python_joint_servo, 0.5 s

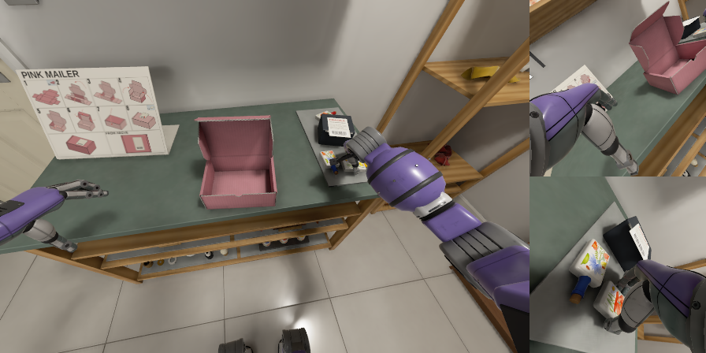R joints 54 41 -27 90 9 -74 26, 568 -395 776, -7 -41 -91, 98 -19 1, 51, tips 15 13 124, 21 78 125, 4 80 125, -13 73 122. L joints -20 60 42 132 68 -43 0, 401 340 905, 25 -8 -97, -91 32 -26, 96, tips 15 12 123, 21 -105 124, 4 -106 125, -12 -107 122. Torso joints 396. Base. Head -9 52. Camera 172 -11 1268, 61 -9 -78, -15 -99 0
right.servo_j([0.938, 0.721, -0.466, 1.574, 0.148, -1.290, 0.455])
right.gripper.move(0.051)
right.move_thumb(0.015, 0.013, 0.124)
right.move_index(0.021, 0.078, 0.125)
right.move_middle(0.004, 0.080, 0.125)
right.move_ring(-0.013, 0.073, 0.122)
left.servo_j([-0.347, 1.050, 0.739, 2.302, 1.195, -0.753, 0.006])
left.gripper.move(0.096)
left.move_thumb(0.015, 0.012, 0.123)
left.move_index(0.021, -0.105, 0.124)
left.move_middle(0.004, -0.106, 0.125)
left.move_ring(-0.012, -0.107, 0.122)
torso.move(0.396)
base.move(0.000, 0.000, 0.000)
head.move(-0.149, 0.902)

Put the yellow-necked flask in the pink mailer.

right.servo_j([0.945, 0.731, -0.467, 1.589, 0.163, -1.308, 0.454])
right.gripper.move(0.033)
right.move_thumb(0.016, 0.030, 0.122)
right.move_index(0.021, 0.068, 0.124)
right.move_middle(0.004, 0.074, 0.124)
right.move_ring(-0.013, 0.071, 0.121)
left.servo_j([-0.346, 1.050, 0.740, 2.302, 1.196, -0.754, 0.007])
left.move_ring(-0.013, -0.107, 0.121)
